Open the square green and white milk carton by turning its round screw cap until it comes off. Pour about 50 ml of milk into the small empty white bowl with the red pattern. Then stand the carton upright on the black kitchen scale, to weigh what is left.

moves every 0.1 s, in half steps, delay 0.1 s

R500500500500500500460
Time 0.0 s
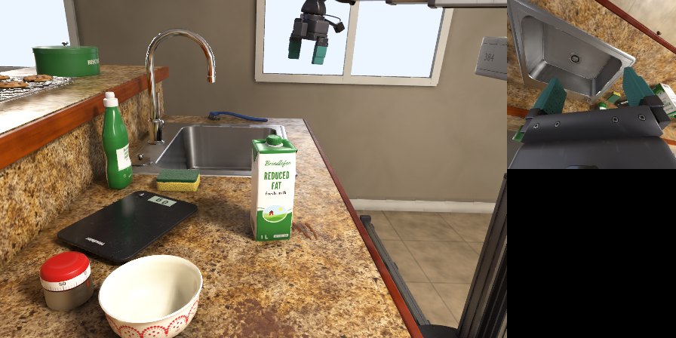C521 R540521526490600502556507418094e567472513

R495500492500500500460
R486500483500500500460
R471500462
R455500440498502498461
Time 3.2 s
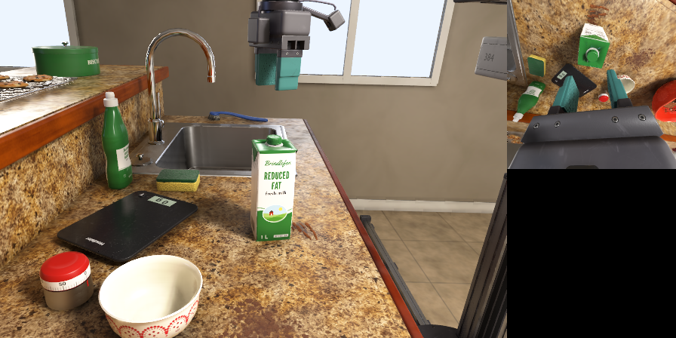C521 R510521400499600500551500414048e533472408

R500526500e498526500
R500544500e498542500
R500558500e498550500
R500564500e498552500
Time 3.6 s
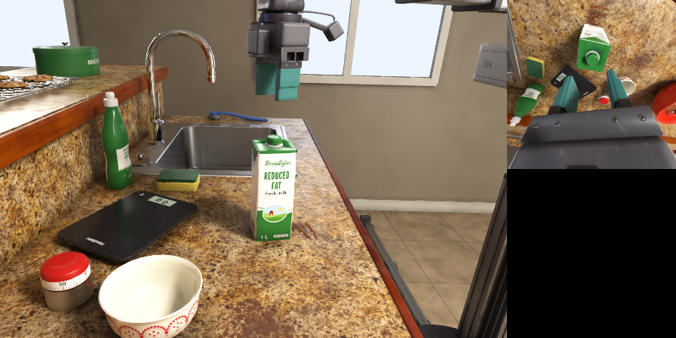C521 R510526400499600500551500414048e533476408

R500564500e498550500
R500562500e498550500
R500562500e498550500
R500558500e498550500
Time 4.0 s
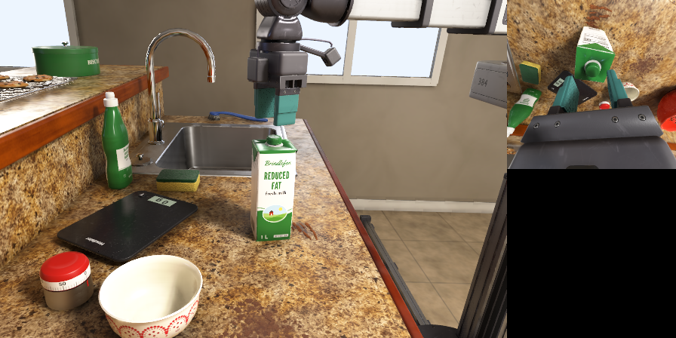C521 R510536400500600500551500414048e533486408

R500548500e498548500
R500532500e498532500
hold
hold
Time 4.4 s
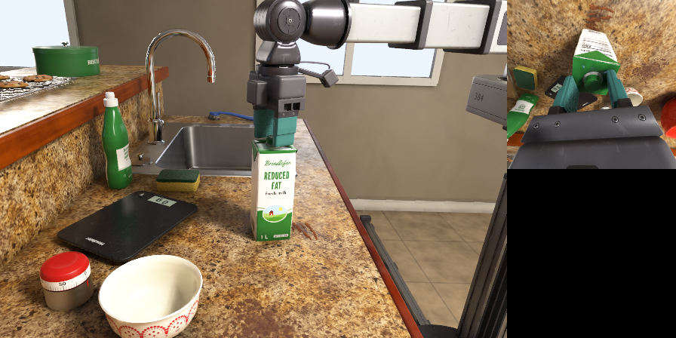C521 R510544400499600500551500414048e533495408

hold
hold
R500500498500500498460
R502500496500500498460
R501500494500500500460
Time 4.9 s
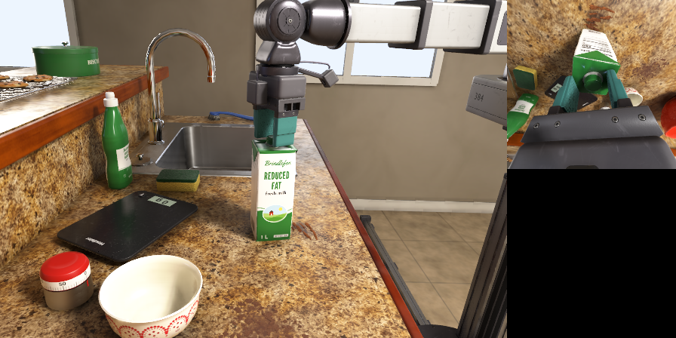C521 R510544400500600500551500414048e533495408

R500500496
R500500500500500500462
hold
R500500500
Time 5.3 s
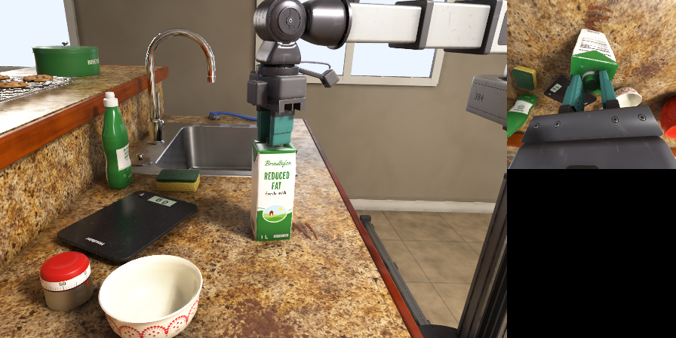C521 R510544399500600500551500414026e533495408

hold
hold
hold
hold
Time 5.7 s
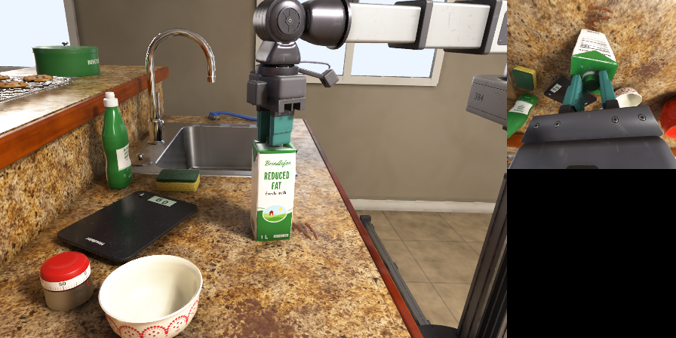C521 R510544399500600499551499414026e533495408

hold
R500504500
hold
hold
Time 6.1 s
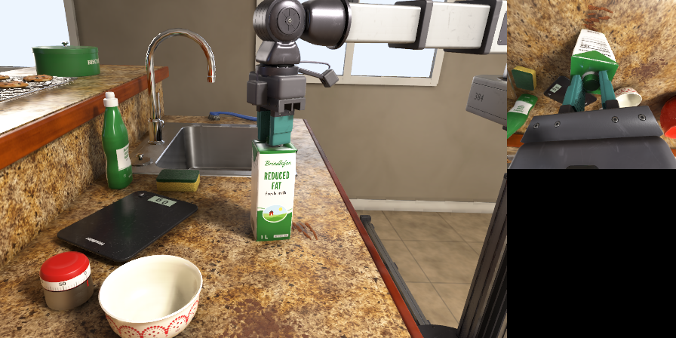C521 R510544399500600499551499414026e533495408

R498504500502500500500
hold
R500504500
hold
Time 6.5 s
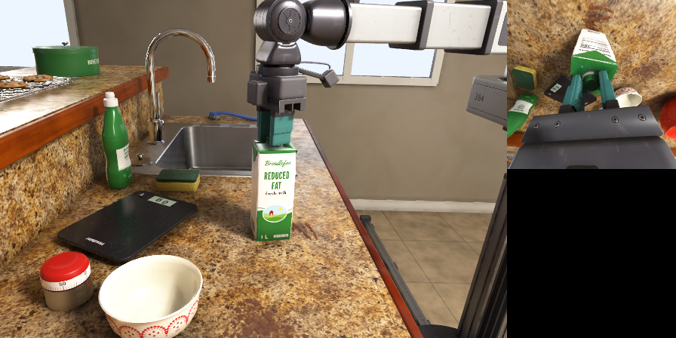C521 R510544399500600500551500414026e533496408

hold
R498504498500490498500
R496504498500478498500
R496504498500468500500
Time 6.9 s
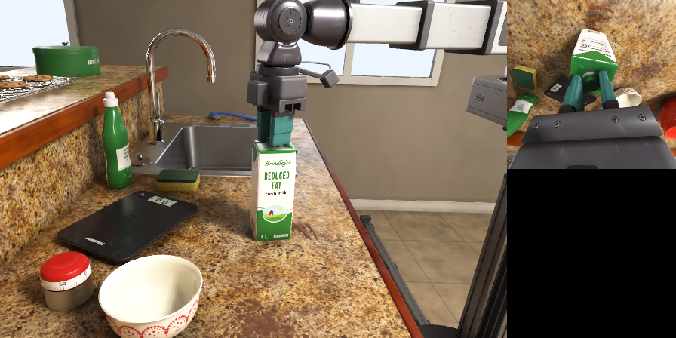C521 R510544399500600500552500415026e533496408

R496504498500464500500
R496504498500464500500
R496502498500464500500
R496502498500464500500
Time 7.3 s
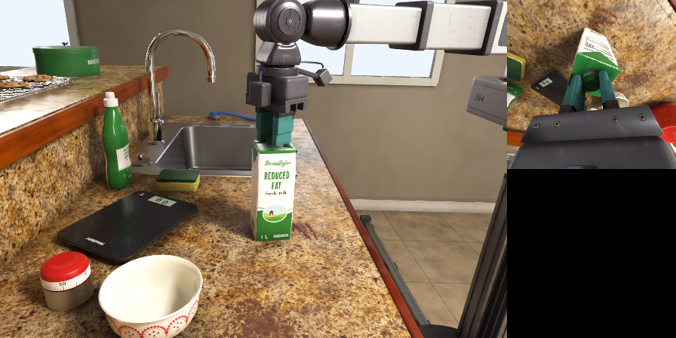C521 R510544399500600500569500427026e533496408

R496502498500464500500
R496504498500474500500
hold
hold
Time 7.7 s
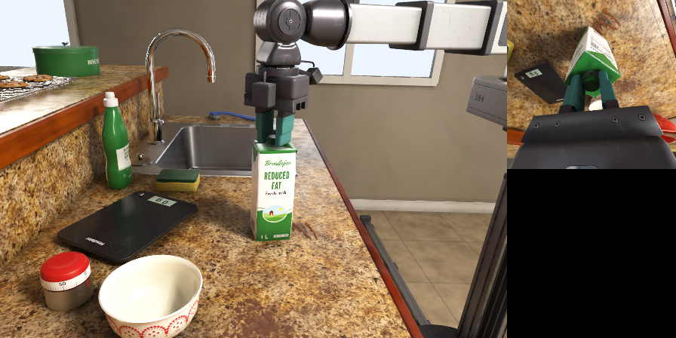C521 R510544399500600500582500443026e533496408

hold
R496504498500484500500
R496504498500468500500
R496504498500446500500
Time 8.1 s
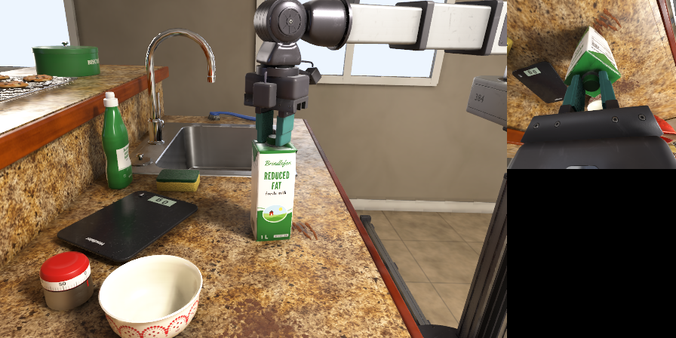C521 R510544399500600500584500446026e533496408

R496504498500432500500
R496504498500412498500
R496504498500398498500
R496504498500392500500
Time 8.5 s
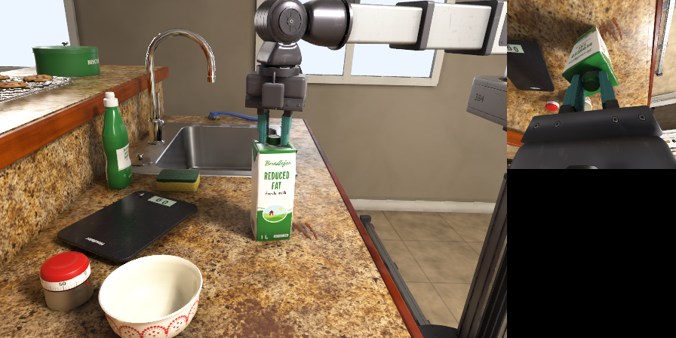C521 R510544399500600500599500486026e533496408

R496504500500390500500
R496504498500390500500
R496504498500388500500
R494504499500388500500
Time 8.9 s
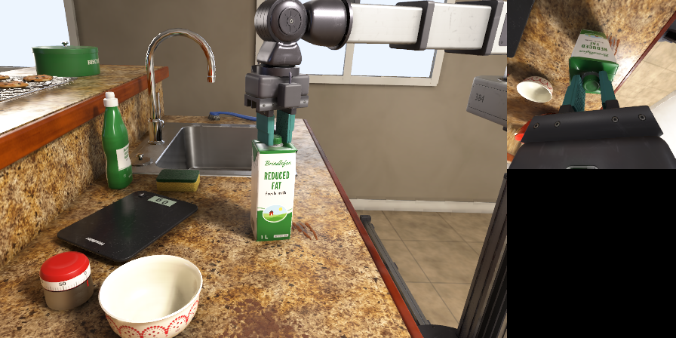C521 R510544399500600500584500555026e533496408

R494504499500390500500
R494504499502390500500
R494504499502390500500
R494504499500388500500
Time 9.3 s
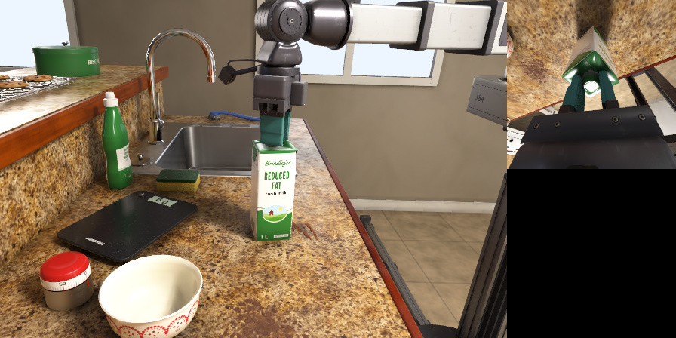C521 R510544399500600500526500596026e533496408

R494504499500388498500
R494504499500390500500
R494504497502390500500
R494504497500388500500
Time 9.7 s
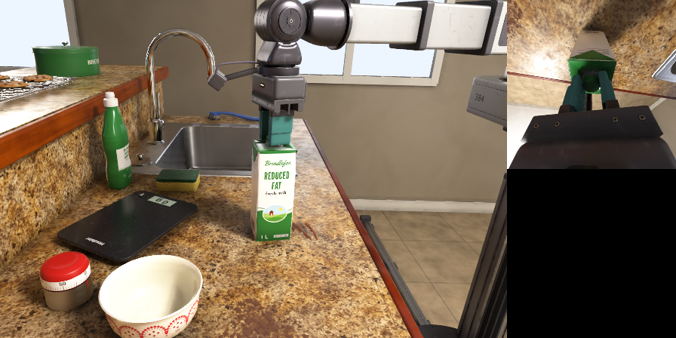C521 R510544399500600500455500590026e533496408

R494504497500388500500
R494504497500390500500
R496504496500390500500
R496504496502388500500
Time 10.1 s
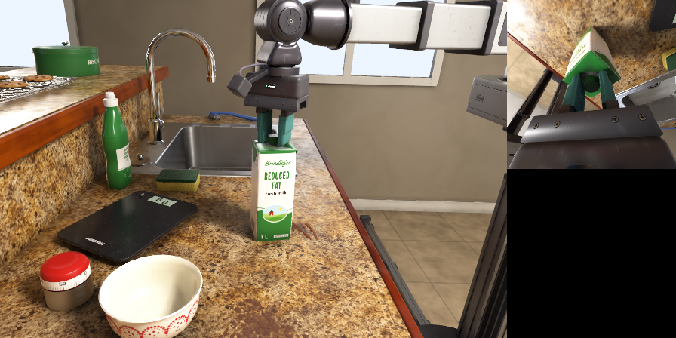C521 R510544399500600500407500537026e533496408

R496504496500388500500
R496504496500390500500
R496504496500390500500
R496504496500390500500
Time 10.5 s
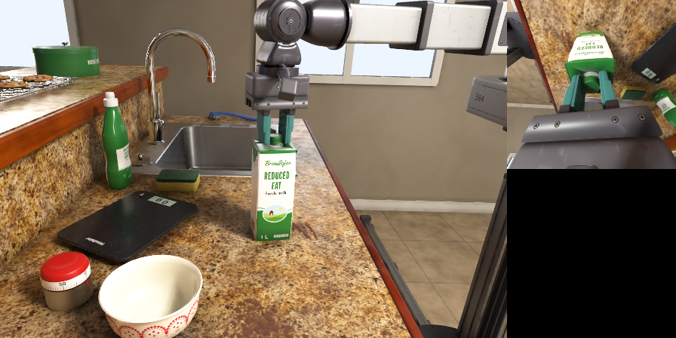C521 R510544399500600500406500465026e533496408

R496504496500392500500
R498504496500414500500
R498504498500442500500
R498504498500470500500
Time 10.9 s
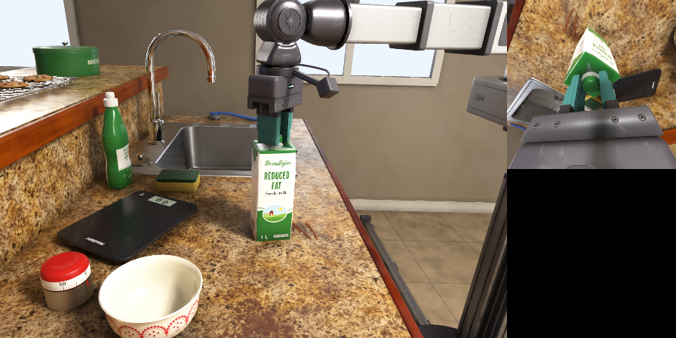C521 R510544399500600500448500415026e533496408

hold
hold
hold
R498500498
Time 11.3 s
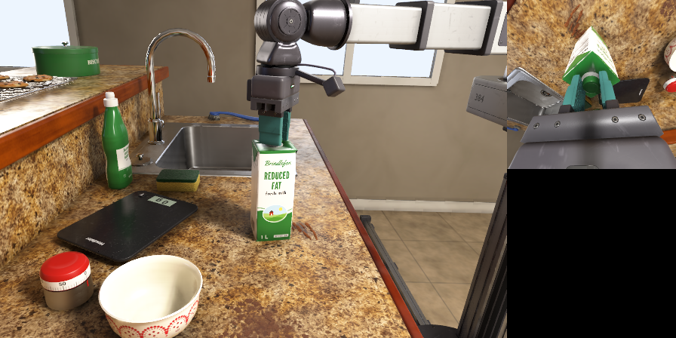C521 R510544399499600500459499409026e533496408

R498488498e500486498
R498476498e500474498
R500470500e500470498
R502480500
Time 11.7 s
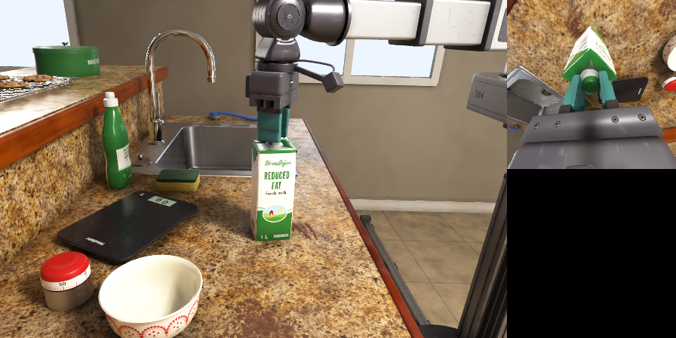C521 R510542399500600500460500409026e533494408

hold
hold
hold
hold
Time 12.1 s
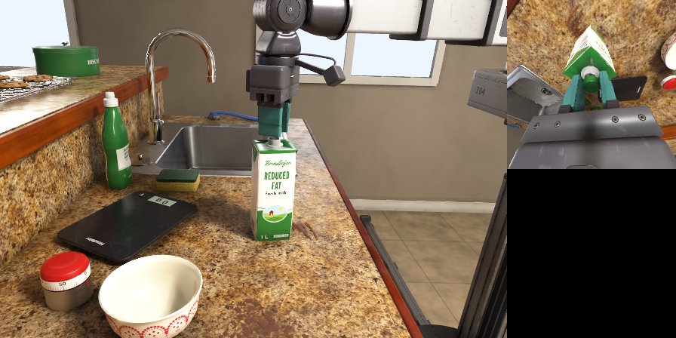C521 R510540399500600500460500409027e533492408

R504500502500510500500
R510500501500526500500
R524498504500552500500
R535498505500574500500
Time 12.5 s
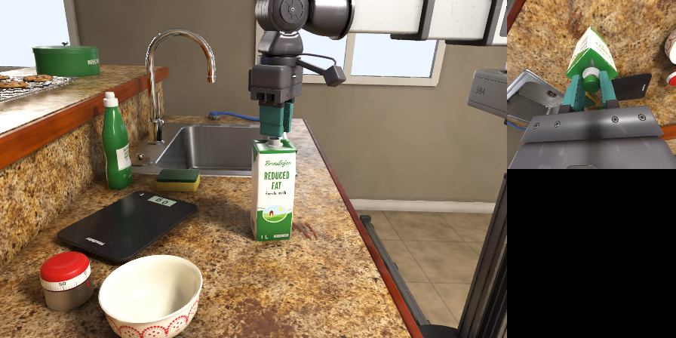C521 R511540399500600500450499413027e534492408

R541500506500592498500
R545500506500600498500
R545500506500604498500
R547500506500606500500
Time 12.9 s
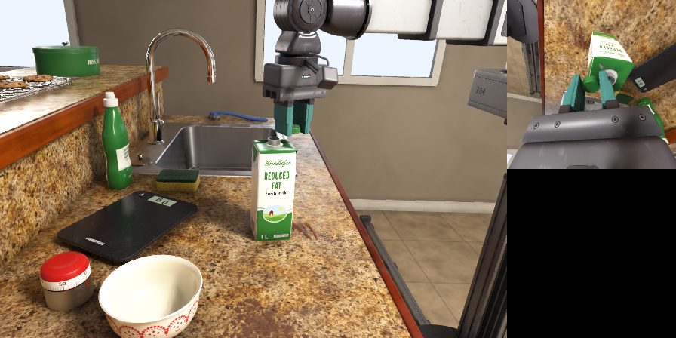C521 R519540400500600500409500458026e541491409

R547500506500608500500
R547500508500606500500
R545500508500606498500
R545500508500606498500
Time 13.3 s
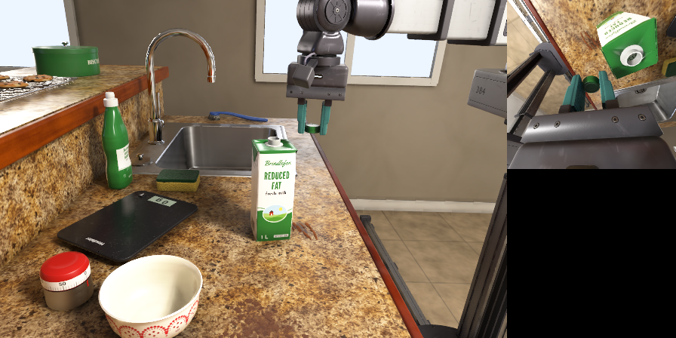C521 R528540402499600500404499528026e550491411

R545500508500606498500
R545500510500606500500
R543500508500602500500
R539500507500590500500
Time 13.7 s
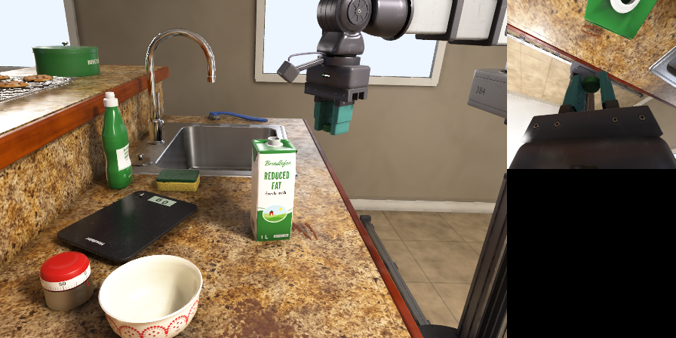C521 R536540404500600500445500583026e559491413

R529500506500568498500
R518500504500544498500
R508500503500522500500
hold
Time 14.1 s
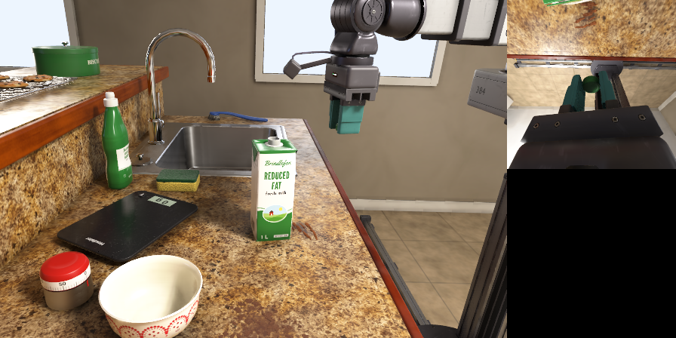C521 R542540405500600500483500599026e564491414

hold
hold
R500504500
R500510500e500510500
R500522500e500522500
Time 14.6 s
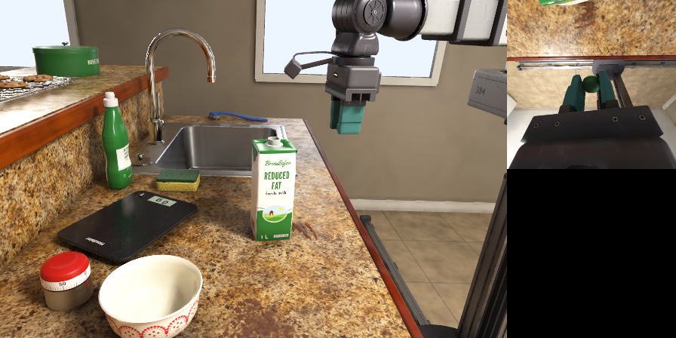C521 R542541405500600500485500599026e565492414

R500534500e500534500
R500548500e500544500
R500558498e500550500
R500564498e500550500
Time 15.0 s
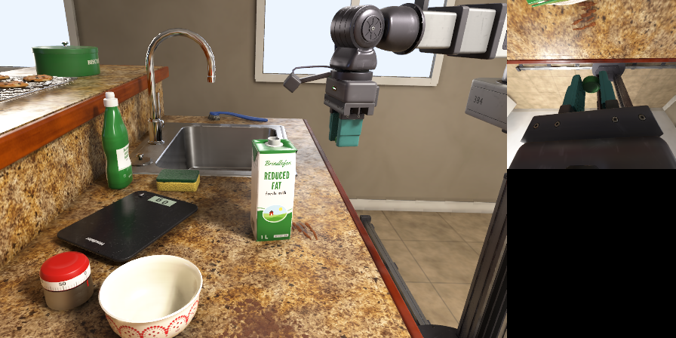C521 R542547405500600500485500599026e565497414

R500564500e500550500
R500562500e500550500
R500564500e500550500
R500562500e500550500
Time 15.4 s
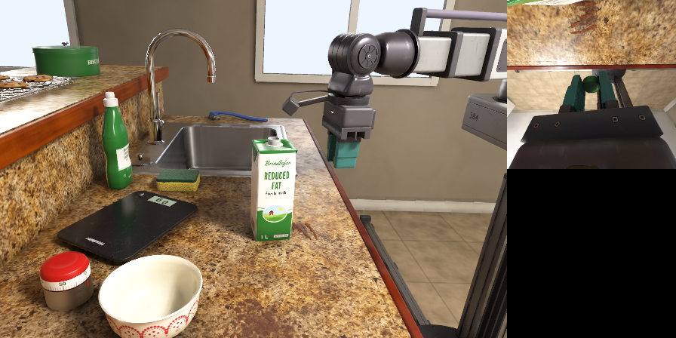C521 R542557405500600500485500599026e565507414

R500562500e500550500
R500564500e500550500
R500562500e500550500
R500564500e500550500
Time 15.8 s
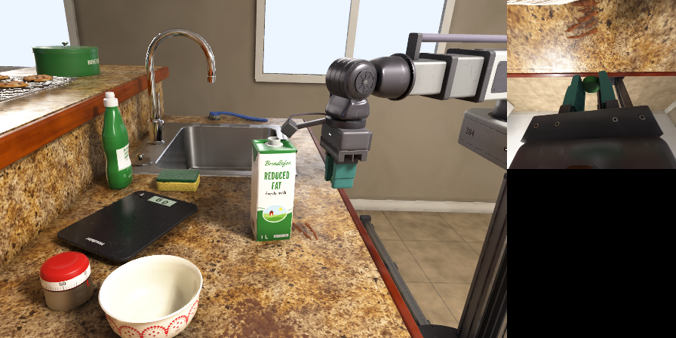C521 R542567404500600500485500599026e565517414

R500564500e500550500
R500564500e500550500
R500562500e500550500
R500562500e500550500
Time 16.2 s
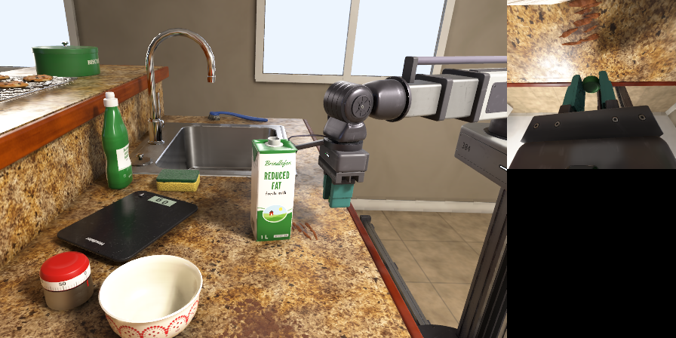C521 R542577404500600500485500599026e565527414

R500560500e500550500
R500554500e500550500
R500542500e500542500
R500526500e500526500
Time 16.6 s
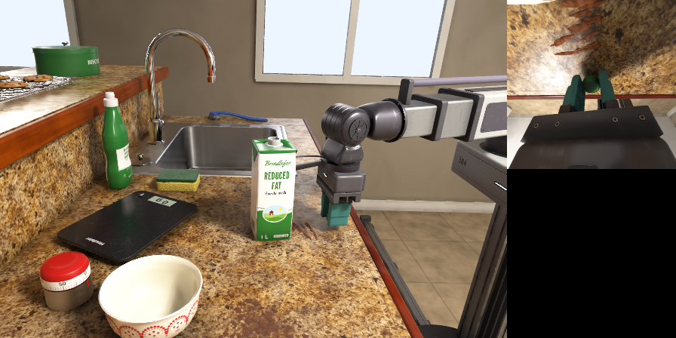C521 R542587404500600500485500599026e565537414

hold
hold
hold
R500500500500502500524
hold
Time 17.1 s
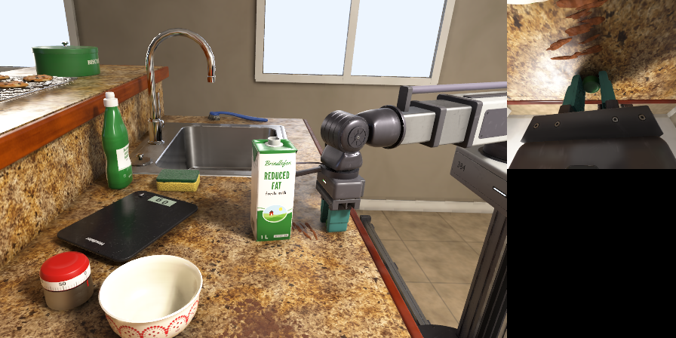C521 R542589404500600500485500599026e565541414

R500500500500500500500
hold
hold
hold
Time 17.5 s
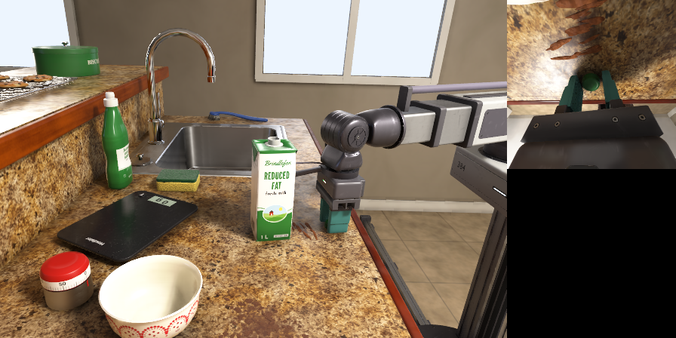C521 R542589404500600500485500599038e565541414

hold
hold
R498500500500500502540
R490500499499502506540
R480500496497502516540
